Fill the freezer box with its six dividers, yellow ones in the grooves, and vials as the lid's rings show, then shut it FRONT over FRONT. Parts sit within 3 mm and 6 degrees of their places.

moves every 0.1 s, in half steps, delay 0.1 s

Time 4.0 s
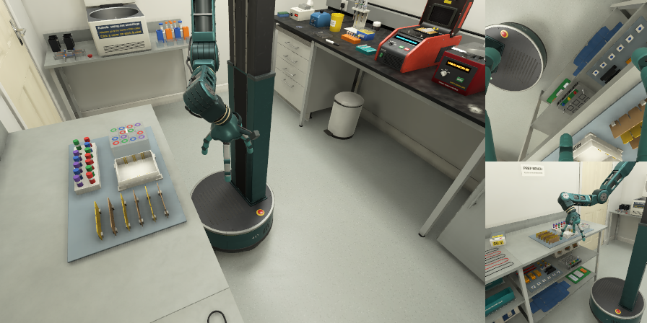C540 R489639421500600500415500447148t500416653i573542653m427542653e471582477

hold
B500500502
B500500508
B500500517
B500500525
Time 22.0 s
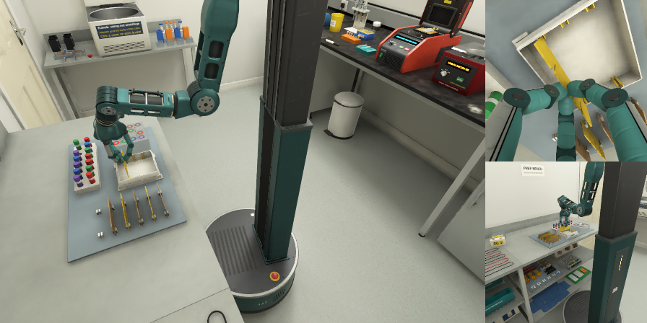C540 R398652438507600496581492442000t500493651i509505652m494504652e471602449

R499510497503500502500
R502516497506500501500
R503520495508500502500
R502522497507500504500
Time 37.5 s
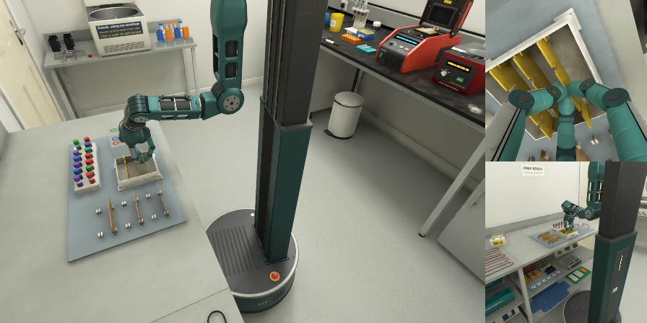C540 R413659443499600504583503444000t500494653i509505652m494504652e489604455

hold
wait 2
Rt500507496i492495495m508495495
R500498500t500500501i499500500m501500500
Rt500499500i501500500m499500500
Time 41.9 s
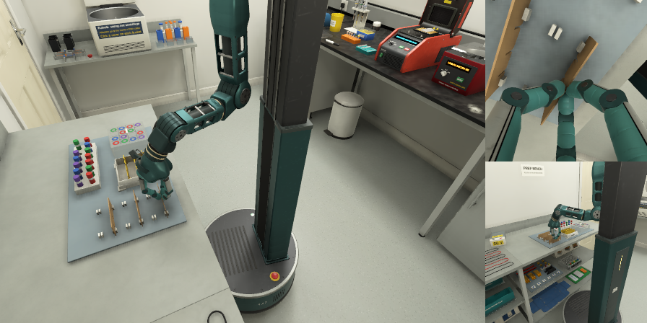C540 R438660403500600500591500541000t500490653i507504652m494504652e495604462

R500470500
R500448500
R500432500i486491490
R497446505500506500500
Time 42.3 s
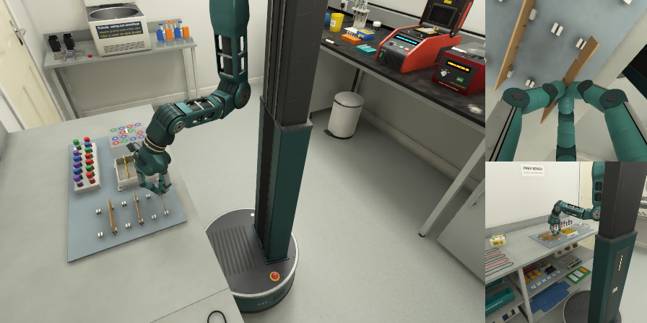C540 R438649403500600500591500541000t500490653i507504652m494503653e494604461

R490472513500514500500
R476490528499532502500
R465498542499550502500
R460500551499562502500t500515492i486491490m517489488
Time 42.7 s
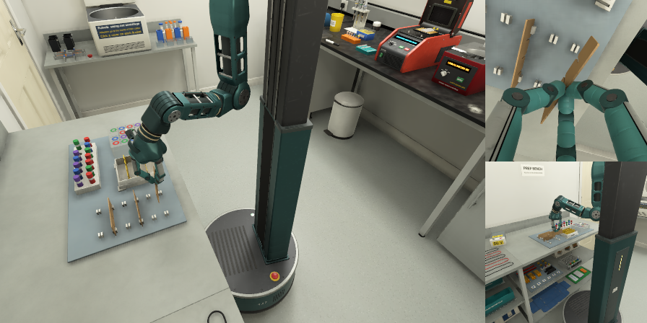C540 R433646408499600499598501518000t500490653i507504652m494503653e494604460

R456500553498566503500i487491490m516489488
R455500555498566503500i487490490m516489488
R454500556499566502500i487490490m516489488
R455500555499566502500i487490490m516489488
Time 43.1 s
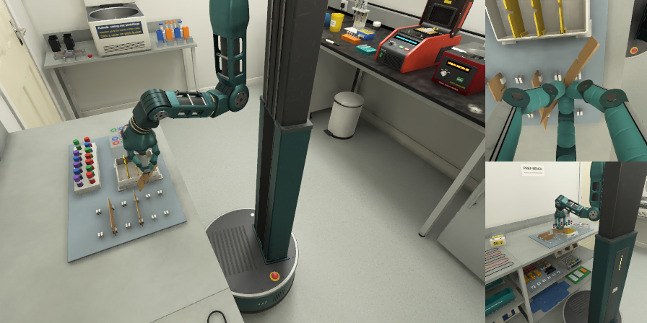C540 R425646419497600498597502475000t500490653i507504652m494503652e493604458

R453500554498566503500i487490490m516489488
R455502555498566503500i487490490m516489488
R455502555499564502500i487490490m516488488
R457504551501562503500i487490491m516488488
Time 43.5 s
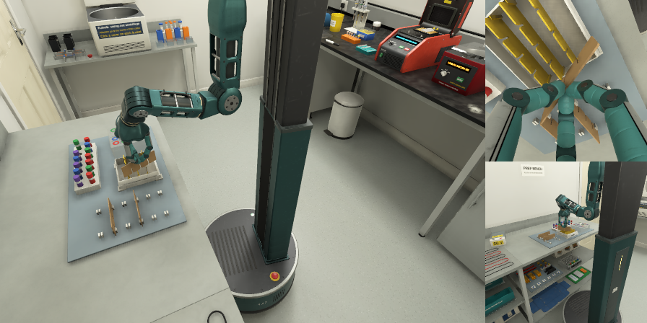C540 R415646431494600498572502431000t500490653i507504652m494503652e487604453

R460504546501558503500i487490491m516488488
R473504533499540502500i488490491m516488488
R487502518500522500500i488490491m516488488
R496500507i488489491m516488488
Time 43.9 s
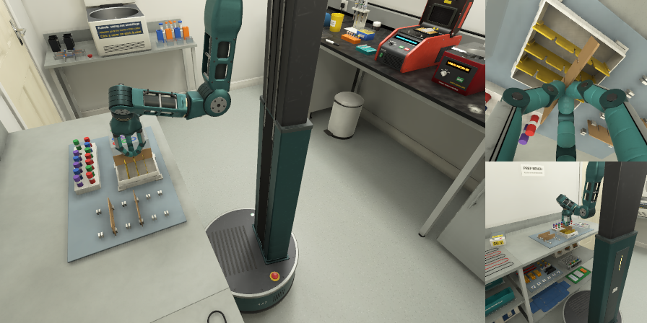C540 R407647440493600499543502410000t500490653i507504652m494503652e479603450

R499500502i488489491m516488488
Ri488489491m516488488
Ri488489491m516487488
Ri488489491m516487488
R500504500498498503500i488489491m516487488
